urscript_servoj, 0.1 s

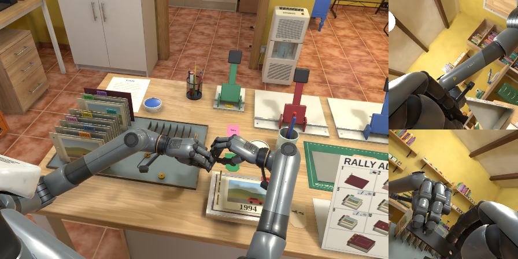R joints 51 29 -10 62 118 -85 -67, 643 -68 173, -8 74 -66, 1 67 74, 20, tips 17 29 124, 25 65 125, 6 65 124, -13 41 58. L joints 33 31 -25 108 97 -41 -56, 582 -62 179, 34 -72 -61, 2 65 -76, 0, tips 17 -39 123, 24 -55 124, 6 -53 125, -14 -42 56. Torso joints 556. Base. Camera 12 -329 870, 66 37 -65, 50 -86 3
servoj([0.8846, 0.5065, -0.1832, 1.0885, 2.0611, -1.4789, -1.1619]) # right
rq_move(202) # right
set_thumb([0.017, 0.029, 0.124]) # right
set_index([0.025, 0.065, 0.125]) # right
set_middle([0.006, 0.065, 0.124]) # right
set_ring([-0.013, 0.041, 0.058]) # right
servoj([0.5694, 0.5433, -0.4419, 1.8762, 1.6868, -0.7123, -0.9771]) # left
rq_move(255) # left
set_thumb([0.017, -0.039, 0.123]) # left
set_index([0.024, -0.055, 0.124]) # left
set_middle([0.006, -0.053, 0.125]) # left
set_ring([-0.014, -0.042, 0.056]) # left
set_torso([0.556])
set_base([0.000, 0.000, 0.0000])

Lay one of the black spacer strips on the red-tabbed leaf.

servoj([0.8834, 0.5071, -0.1833, 1.0908, 2.0614, -1.4774, -1.1611]) # right
rq_move(240) # right
set_thumb([0.018, 0.037, 0.122]) # right
set_index([0.025, 0.062, 0.124]) # right
set_middle([0.006, 0.061, 0.123]) # right
set_ring([-0.013, 0.042, 0.056]) # right
rq_move(252) # left
set_thumb([0.017, -0.038, 0.123]) # left
set_index([0.024, -0.057, 0.124]) # left
set_middle([0.006, -0.055, 0.125]) # left
set_ring([-0.013, -0.042, 0.057]) # left
set_base([0.000, 0.000, 0.0001])
